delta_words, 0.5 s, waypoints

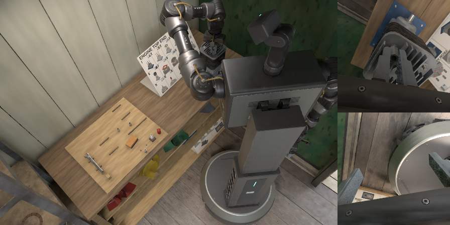R 631 1796 773, 0 100 0, -19 0 -98, 110. L 145 1218 1136, 0 100 0, -90 0 44, 12. Base. Camera 2332, -8 85 52, 100 9 0

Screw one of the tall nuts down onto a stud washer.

R right 1 L right 0 cw 66 close 3 B500500500
